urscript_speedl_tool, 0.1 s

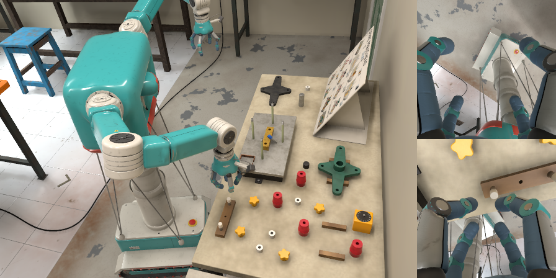R -47 879 782, 1 100 -1, -98 1 -21, 32, tips 0 -23 123, 22 0 123, 0 23 123, -22 0 123. L -110 770 1495, -1 100 0, 94 1 -33, 95, tips 0 54 123, 54 0 123, 0 -54 123, -54 0 123. Base. Camera 983, -8 66 75, 99 13 0

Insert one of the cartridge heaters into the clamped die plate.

speedl(in_tool([0.016, 0.018, 0.058, -0.05, -0.01, 0.03]), a=5) # right
rq_move(189) # right
set_thumb([0.000, 0.000, 0.000]) # right
set_index([0.000, 0.000, 0.000]) # right
set_middle([0.000, 0.000, 0.000]) # right
set_ring([0.000, 0.000, 0.000]) # right
speedl(in_tool([0.000, 0.000, 0.000, 0.00, 0.00, 0.00]), a=5) # left
rq_move(62) # left
set_thumb([0.000, 0.000, 0.000]) # left
set_index([0.000, 0.000, 0.000]) # left
set_middle([0.000, 0.000, 0.000]) # left
set_ring([0.000, 0.000, 0.000]) # left
set_base([0.000, 0.000, 0.00])
